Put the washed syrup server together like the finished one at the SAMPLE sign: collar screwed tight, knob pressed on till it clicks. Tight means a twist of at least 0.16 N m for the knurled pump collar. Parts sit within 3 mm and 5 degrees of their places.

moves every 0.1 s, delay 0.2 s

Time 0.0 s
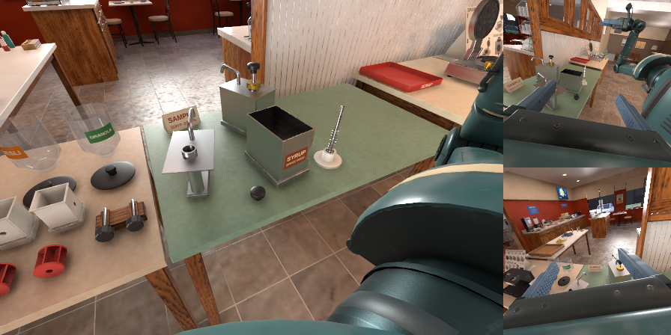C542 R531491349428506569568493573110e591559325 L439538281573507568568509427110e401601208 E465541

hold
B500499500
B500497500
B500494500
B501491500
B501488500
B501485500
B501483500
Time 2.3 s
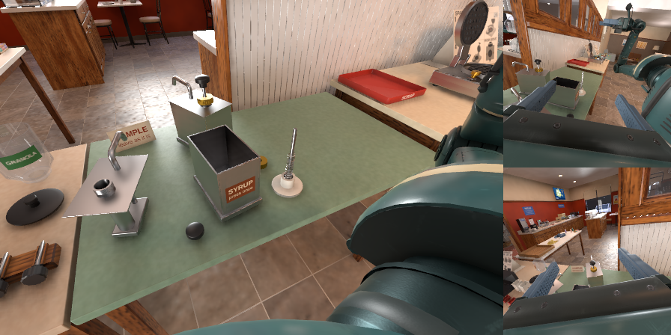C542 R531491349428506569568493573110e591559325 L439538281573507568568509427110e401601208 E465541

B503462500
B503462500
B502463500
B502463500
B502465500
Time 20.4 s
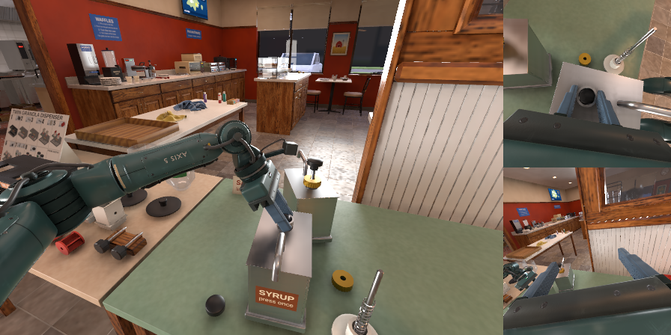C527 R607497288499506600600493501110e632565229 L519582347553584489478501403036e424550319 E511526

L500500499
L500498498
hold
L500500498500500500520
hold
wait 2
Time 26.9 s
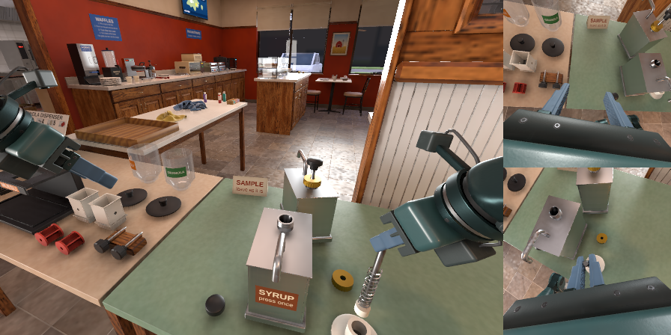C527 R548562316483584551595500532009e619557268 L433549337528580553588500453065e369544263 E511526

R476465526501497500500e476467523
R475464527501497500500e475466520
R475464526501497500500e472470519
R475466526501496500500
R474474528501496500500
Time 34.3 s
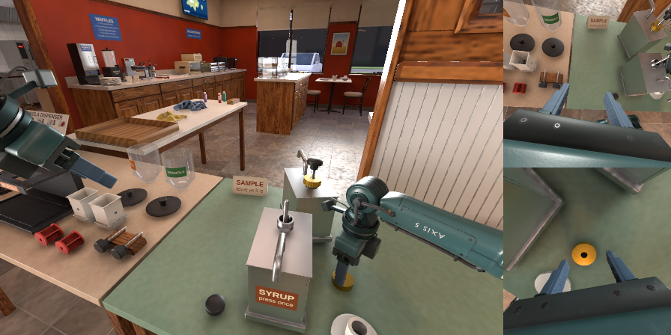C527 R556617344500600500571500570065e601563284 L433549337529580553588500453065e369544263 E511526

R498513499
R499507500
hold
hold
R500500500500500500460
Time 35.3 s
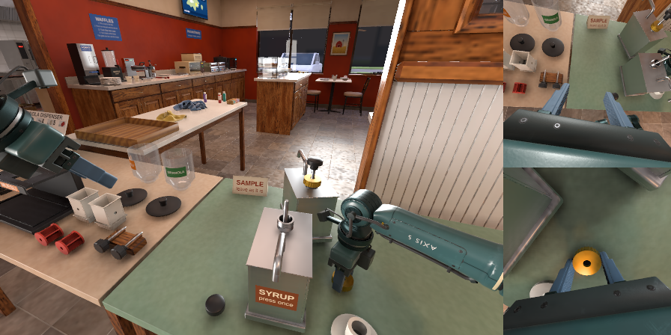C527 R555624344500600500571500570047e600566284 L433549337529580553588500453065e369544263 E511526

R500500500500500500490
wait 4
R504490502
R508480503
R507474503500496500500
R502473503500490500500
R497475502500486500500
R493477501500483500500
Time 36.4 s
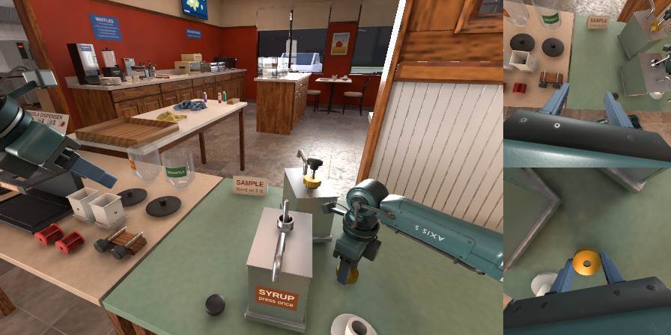C527 R557617344500600500569500572047e601563284 L433549337529580553588500453065e369544263 E511526

R491479501500482500500
R491480501500482500500
R491479501500482500500
R491479501500482500500
R491479501499482500500
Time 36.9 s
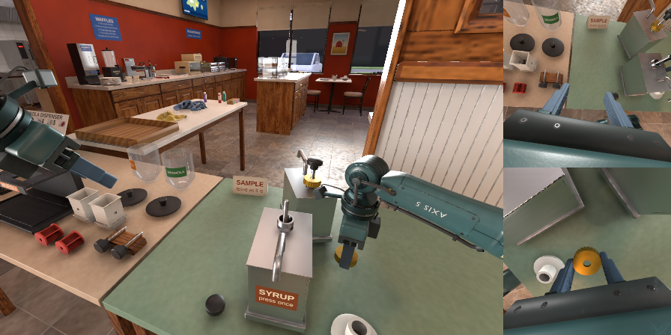C527 R554604345500600500544500590047e599556286 L433549337529580553588500453065e369544263 E511526

R491479500499482500500
R491479500500482500500
R491479501500482500500
R491479501500483500500
R491479501500483500500
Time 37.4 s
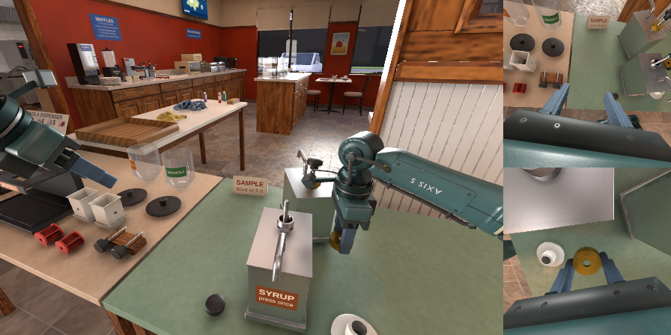C527 R548591345500600500506500600047e595549290 L433549337529580553588500453065e369544263 E511526

R491480501500482501500e495484502
R491479501500482500500e494480502
R492479500500482500500e493482502
R491480500500482500500e492481502
R490480501500482500500e491480502
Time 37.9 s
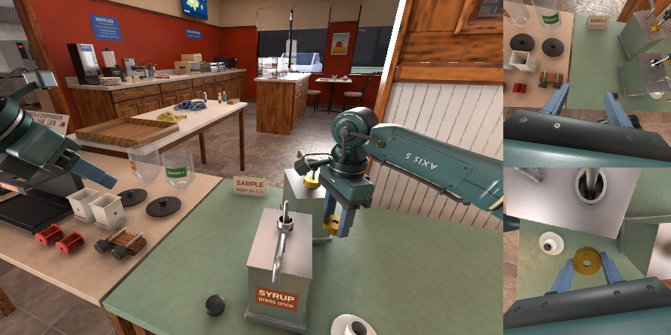C527 R543581346500600500476500597047e592543291 L433549337529580553588500453065e369544263 E511526

R490480501500482500500e490485503
R488482501500482500500e489490503
R487483501500482500500e487486503
R485485501500482500500e486483502
R484485502500482500500e485486502
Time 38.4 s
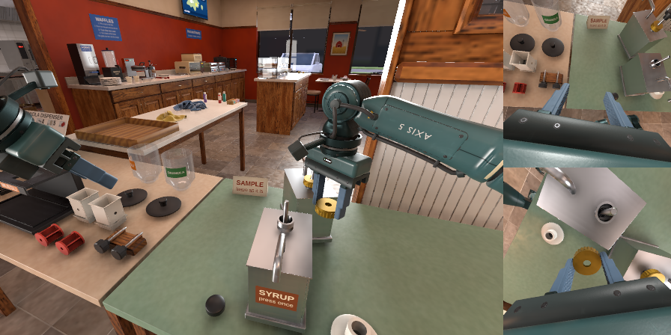C527 R538571346500600500444500583047e587534293 L433549337529580553588500453065e369544263 E511526

R482487501500482500500e484490503
R481488501500482500500
R481488501500482500500
R481488501500482500500e482491502
R481489502500483500500e480487501
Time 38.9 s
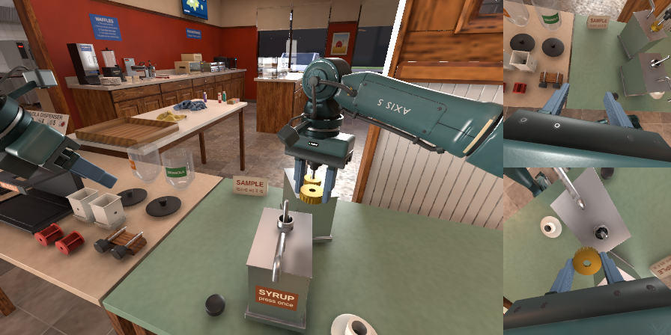C527 R528563347500600500419500558047e578527294 L433549337529580553588500453065e369544263 E511526

R481490502500483501500e481490501
R485498501500486500500e486498502
R490507500500491500500e493504503
R495514500500495500500e500506502
R498514500
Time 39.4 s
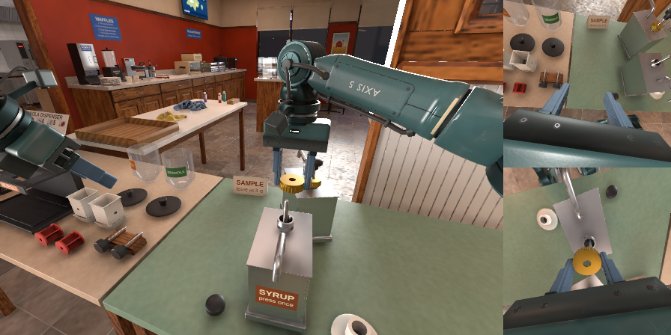C527 R519558347500600500404500529047e568523295 L433549337528580553588500453065e369544263 E511526

R500509500
hold
hold
hold
hold
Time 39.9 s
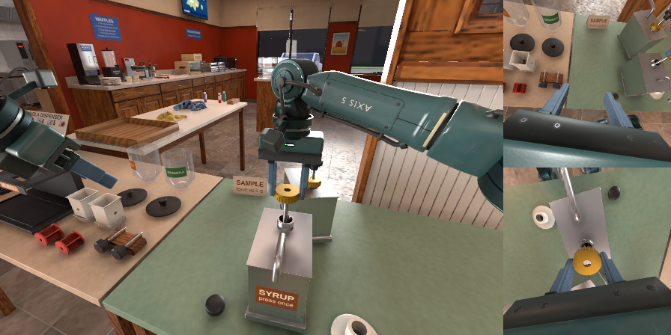C527 R517564347500600500403500525047e569525296 L433549337529580553588500453065e369544263 E511526

R501505500
R501511500
R501515500
R501516500
R500519500
R500522500
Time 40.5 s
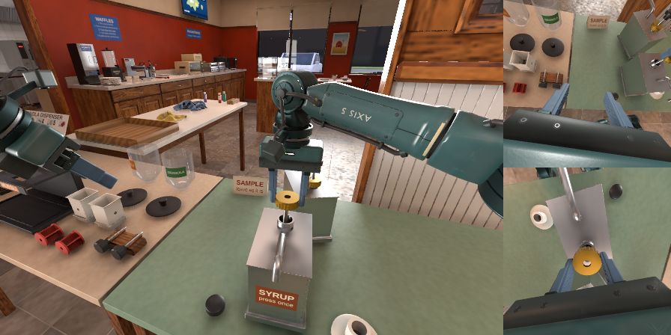C527 R518569347500600500403500525047e570527296 L433549337529580553588500453065e369544263 E511526

R500518500
R500513500
R500509499
R500507499
R500504500
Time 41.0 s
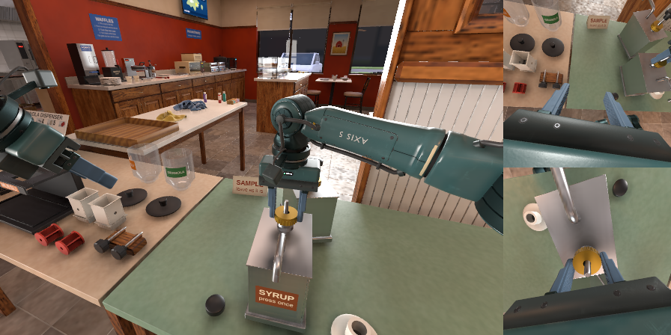C527 R518579347500600500403500525047e572533297 L433549337529580553588500453065e369544263 E511526

hold
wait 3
R500503500500511500500
R500503500500524500500
R500503500500538500500
R500503500500549500500
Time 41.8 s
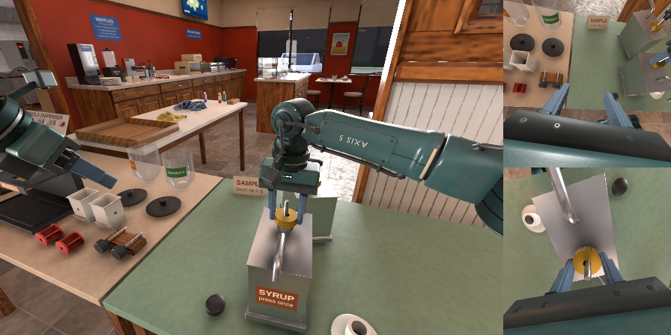C527 R518579348500600500405500531047e572533297 L433549337529580553588500453065e369544263 E511526

R500503501500553500500
R500503501500554500500
R500503501500554500500
R500503501500555499500
R500503501500555499500
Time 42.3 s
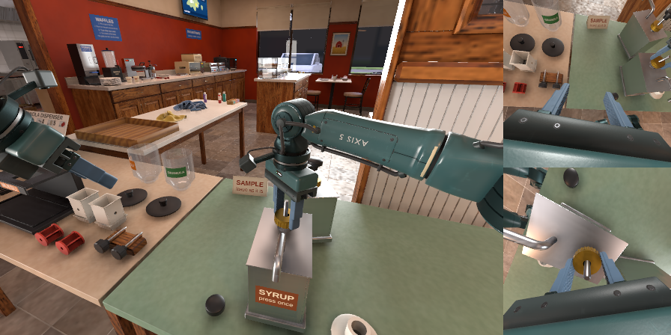C527 R518579348500600500463500593047e572532297 L433549337529580553588500453065e369544264 E511526

R500503501501555499500
R500503501501554499500e499494499
R500503501500555499500
R500503501501555500500
R500503501501555499500
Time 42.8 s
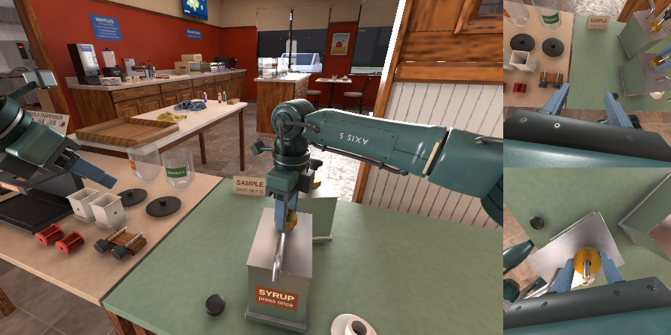C527 R518579347500600500561500580047e572530297 L433549337529580553588500453065e369544263 E511526

R500503501500554499500
R501503501500554499500
R501503501501555499500
R501503501501555499500
R501503501500554499500
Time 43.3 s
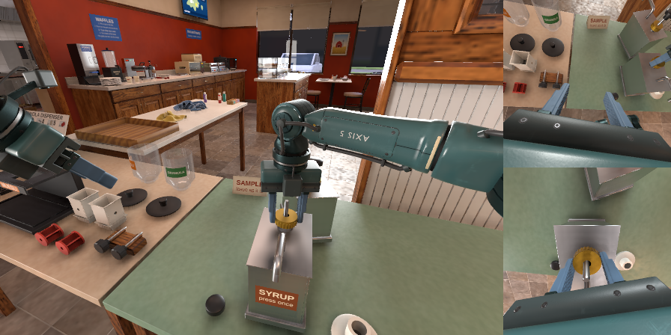C527 R517579347499600500599501490047e572528296 L433549337529580553588500453065e369544264 E511526

R501503501500555499500e496492499
R501503501500555499500
R501503501500553499500
R501503501500545499500
R501503501500533499511
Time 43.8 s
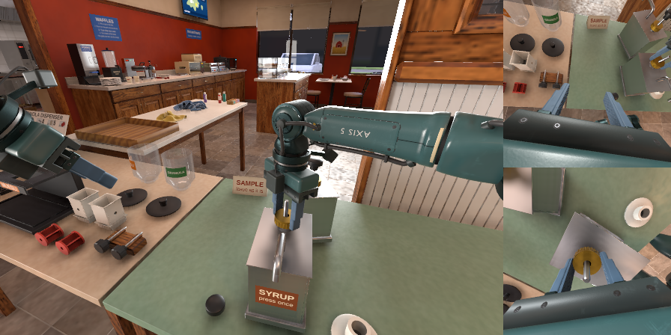C527 R517580348499600500542501409047e571524295 L433549337529580553588500453065e369544264 E511526

R501503501500512499500
R500502500499491499500
R500500499499472500500
R500500500500460500500
R500500501500453501500
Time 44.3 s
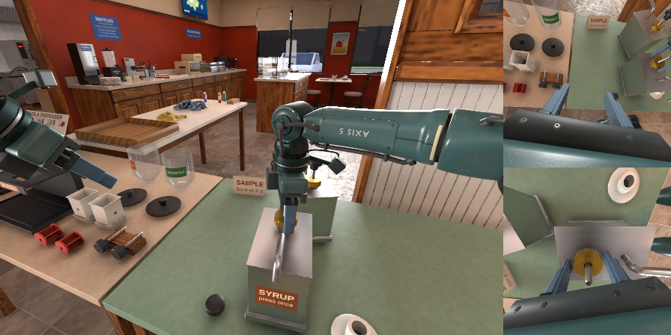C527 R518580347500600500510500400058e570524295 L433549337529580553588500453065e369544263 E511526

R500500500500449501500
R500500500500448500500
R500500500500448500500
R499500500499448500500
R500500500499448500500
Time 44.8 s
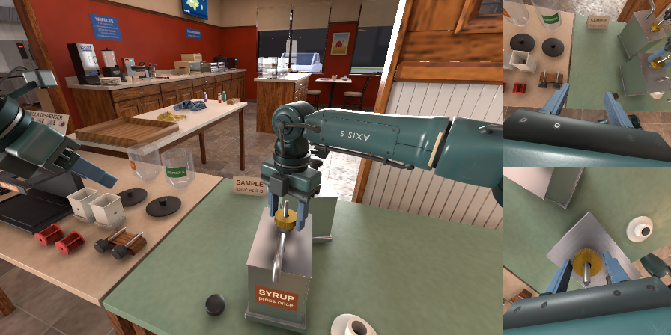C527 R518580348500600500585500448058e571527296 L433549337529580553588500453065e369544263 E511526

R500500500500448501500
R501500500500448501500
R500500500500448500500
R500500500500448500500
R500500500500448501500
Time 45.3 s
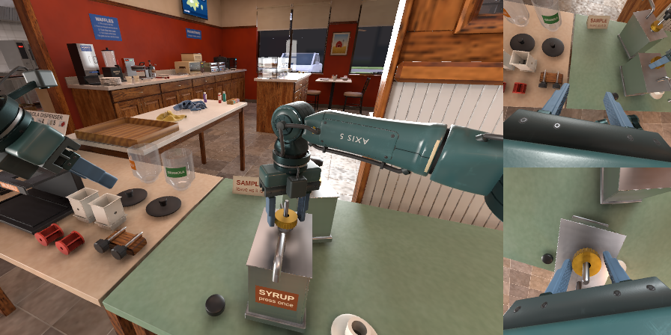C527 R518580348500600500594500534058e572529296 L433549337529580553588500453065e369544263 E511526

R500501500499447501500
R500501500499448500500
R499500500500448500500
R500500500500448500500
R500500500500448500500
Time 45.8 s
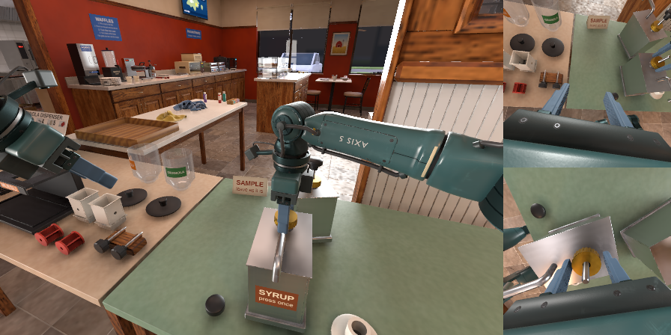C527 R518581348500600500522500597058e572532297 L433549337529580553588500453065e369544263 E511526

R500500500500448501500
R500500500499448501500
R500500500499448500500
R500500500500448500500
R500500500500448500500
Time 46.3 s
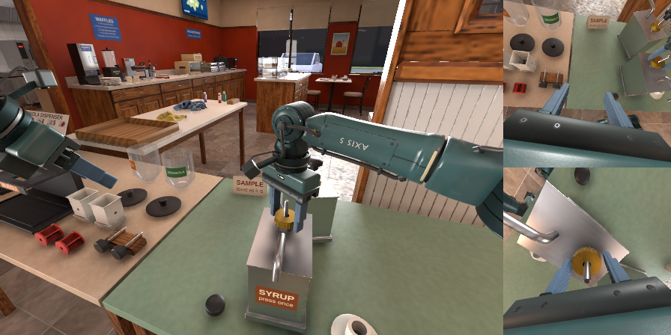C527 R518581348500600500431500572058e572534297 L433549337529580553588500453065e369544263 E511526

R500500500500449500500
R499500500499456500500
R500500500499466500500
R500500500500481500500
hold
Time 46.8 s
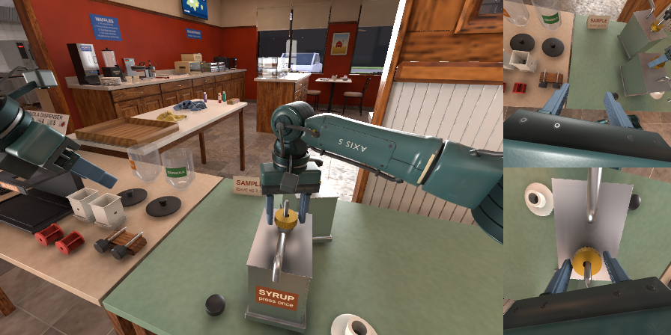C527 R518580348500600500401500487058e572535297 L433549337529580553588500453065e369544263 E511526

hold
R500500500500508500460e502496498
R500500500500518500460
R500500500500529500460
R500500500500540500460
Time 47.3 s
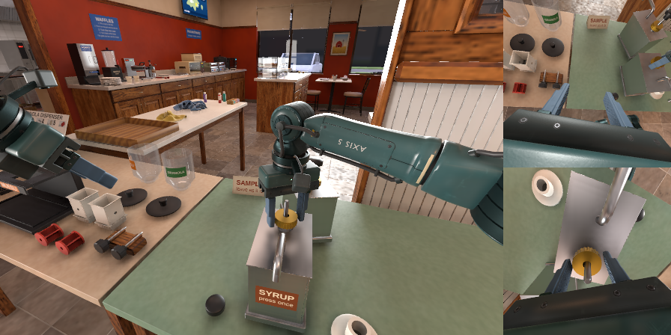C527 R518581348500600500403500475055e572535297 L433549337529580553588500453065e369544263 E511526

R500500500500547500490
R500501500501550499490
R500501500501552499490
R500501500500553500500
R500501500500552500500
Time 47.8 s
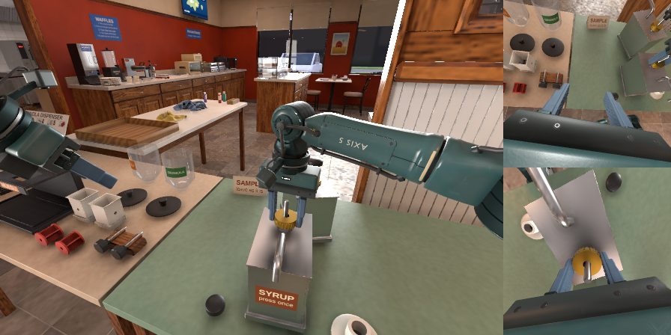C527 R518581348500600500412500548048e572534297 L433549337529580553588500453065e369544263 E511526

R500501500500552499500
R500501501500552499500
R500501501500551499500
R500501501500553500500
R500501501501552500500
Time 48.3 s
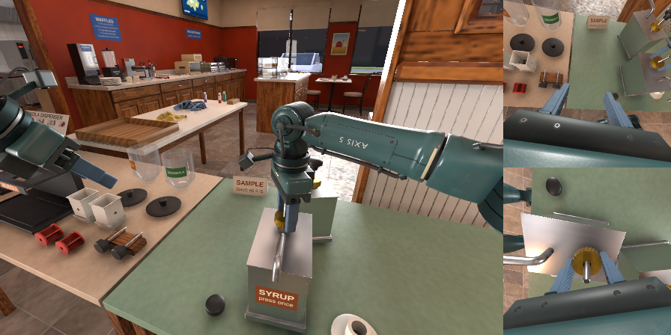C527 R518581348500600500493500600048e572532297 L433549337529580553588500453065e369544263 E511526

R500501501501552499500e498492499
R500501501500552499500
R500501501501552499500
R500501501501552499500
R501501501501552499500
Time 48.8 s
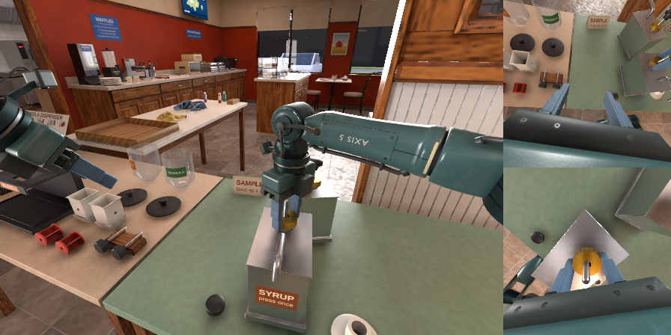C527 R518581347500600499580501560048e572530296 L433549337529580553588500453065e369544263 E511526

R501501501501552499500
R501501501500552498500
R501501501500552498500
R501501501500552498500
R501501501500553498500
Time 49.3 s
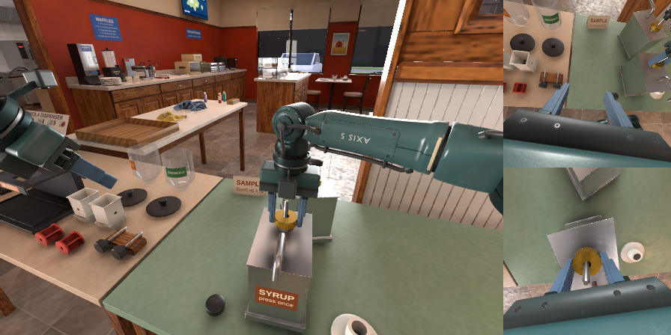C527 R517581347499600500594501466048e572528296 L433549337529580553588500453065e369544263 E511526

R501501501500553498500
R501501500500551498500
R501501500500543499500
R501501500499532499511
R501501500499511499500
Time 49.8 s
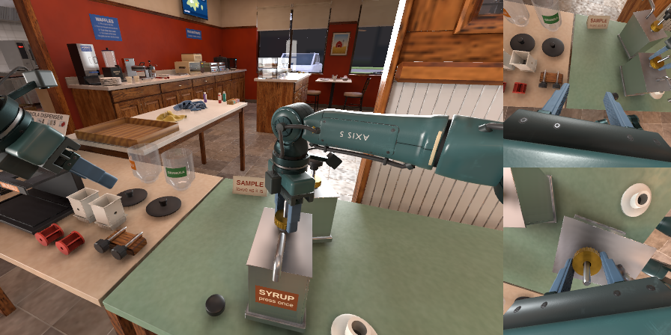C527 R517581348500600501523501403048e571525295 L433549337529580553588500453065e369544263 E511526

R501500500500490500500
R500500500500472501500
R500500500499460500500
R500500500499454500500
R499500500500450500500
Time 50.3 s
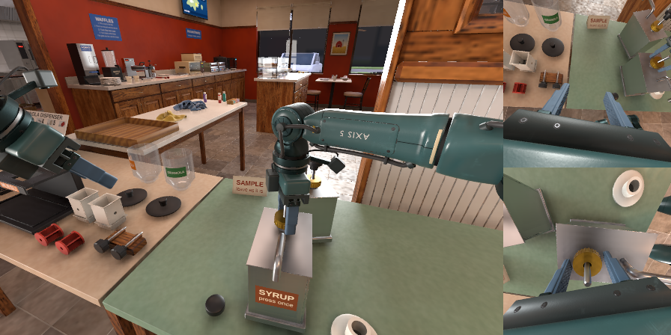C527 R518581348500600500517500401059e571525295 L433549337529580553588500453065e369544263 E511526

R500500500500449500500
R500500500500449501500
R500500500500449501500e502502500
R500500500500449500500
R500500500500449500500
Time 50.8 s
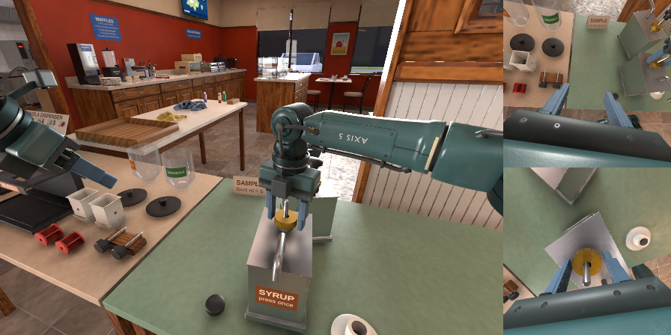C527 R518581348500600500589500455059e572528296 L433549337529580553588500453065e369544263 E511526

R500500500499449500500
R500500500499449500500
R499500500500450501500
R500500500500450501500
R501500500500449500500
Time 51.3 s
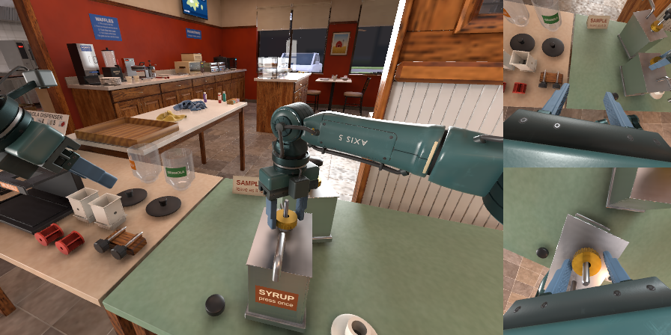C527 R517581348500600500582500557059e572530296 L433549337529580553588500453065e369544263 E511526

R500500500500449500500
R500500500499449500500
R500500500499448500500
R500500500500450501500
R500500500500458501500
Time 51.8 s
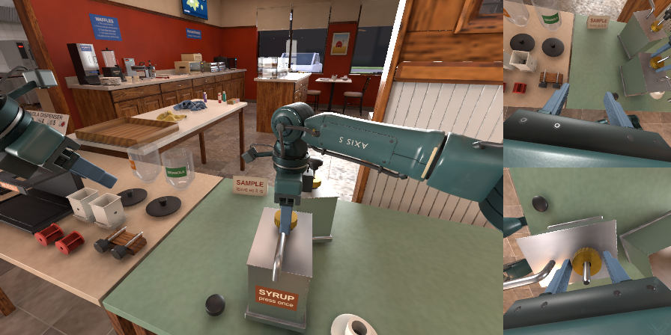C527 R518581348500600500509500600059e572532297 L433549337529580553588500453065e369544263 E511526

R500500500500469500460
R499500500500489500460
R500500500500510500460
R500500500500528500460
R500500500500540499490
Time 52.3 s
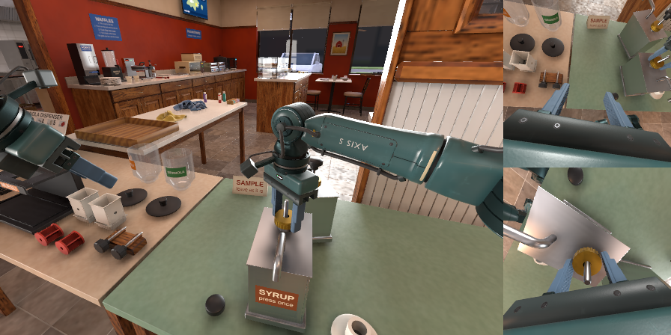C527 R518581348500600500448500585048e572533297 L433549337529580553588500453065e369544263 E511526

R500500500500547499490
R500500500500549500490e500494499
R500500500500550500500
R500500500500550500500
R500500500501551499500
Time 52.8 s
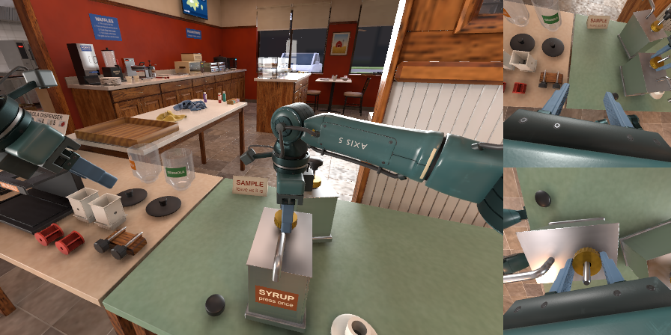C527 R518581348500600500519500598047e572532297 L433549337529580553588500453065e369544263 E511526

R500500500501551499500
R500500500501550499500
R500500500500550499500
R501500500500550499500
R501501500501550499500
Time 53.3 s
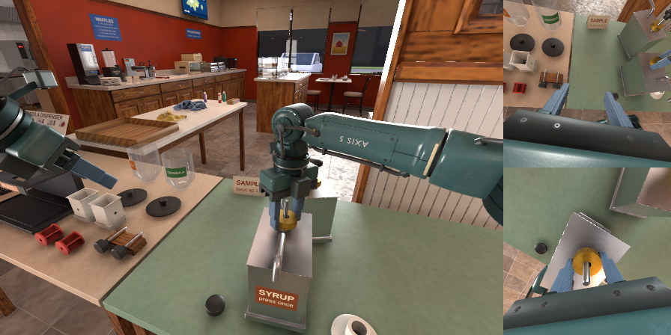C527 R517581348499600500591501540047e572530296 L433549337529580553588500453065e369544263 E511526

R501501500500550498500
R501501500500550498500
R501501500500550498500e496491498
R501501500500549499500
R501501500500545499500
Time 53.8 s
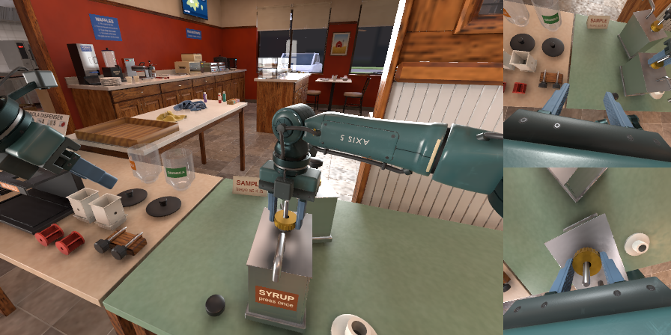C527 R517581348499600500586501449047e572528296 L433549337529580553588500453065e369544263 E511526

R501501500499539499500
R500500500499530499500
R500500500500522499500
R500500500500512500500
hold
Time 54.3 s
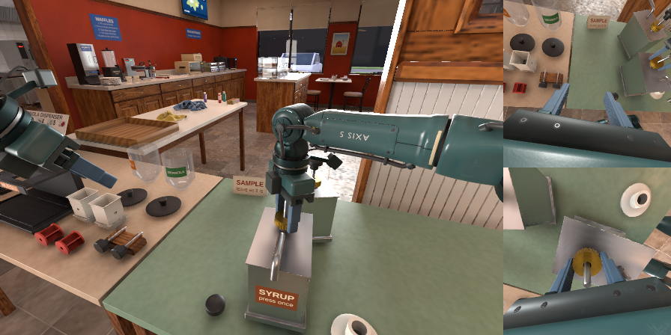C527 R518581348500600500527500404048e571525295 L433549337529580553588500453065e369544263 E511526

hold
R500500500500511500500
R500500500500523500500
R499500500500529500500
R499500500500529500500
